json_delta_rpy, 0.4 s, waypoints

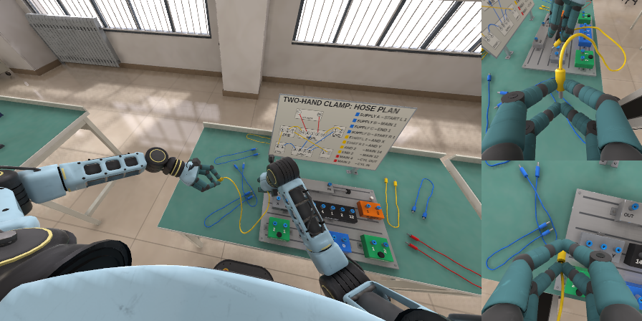R 439 -34 182, 28 9 -96, 23 -97 -2, 0, tips 19 -3 130, 19 5 132, -19 5 132, -19 -6 132. L 400 168 217, 10 -80 -59, -99 -13 0, 5, tips 19 9 130, 19 -13 130, -19 -6 130, -19 4 130. Base. Camera 125 16 766, 58 11 -81, 18 -98 0

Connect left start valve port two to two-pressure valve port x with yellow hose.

{"right": {"position": {"x": -49.6, "y": -44.0, "z": -11.7}, "rotation": {"roll": -6.6, "pitch": 23.6, "yaw": -30.7}, "thumb": {"thumb_x": 0.0, "thumb_y": 31.5, "thumb_z": -24.9}, "index": {"index_x": 0.0, "index_y": -47.0, "index_z": -47.0}, "middle": {"middle_x": 0.0, "middle_y": -45.5, "middle_z": -45.2}, "ring": {"ring_x": 0.0, "ring_y": 46.5, "ring_z": -46.3}}, "left": {"position": {"x": -1.8, "y": -2.3, "z": 10.4}, "rotation": {"roll": -4.4, "pitch": -0.4, "yaw": 0.7}, "grip": 0.00, "thumb": {"thumb_x": 0.0, "thumb_y": -15.2, "thumb_z": -7.2}, "index": {"index_x": 0.0, "index_y": 27.4, "index_z": -15.2}, "middle": {"middle_x": 0.0, "middle_y": 25.6, "middle_z": -16.0}, "ring": {"ring_x": 0.0, "ring_y": -25.4, "ring_z": -16.9}}, "base": {"forward": -0.1, "left": 0.0, "turn_left": 0.0}}
